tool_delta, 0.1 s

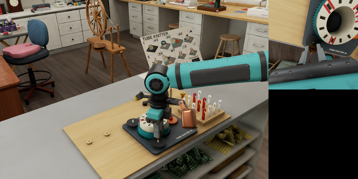R 64 588 763, 0 100 0, 44 0 90, 23. Camera 674, -2 46 89, 100 5 0

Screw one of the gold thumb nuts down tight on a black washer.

R499501510500500500494
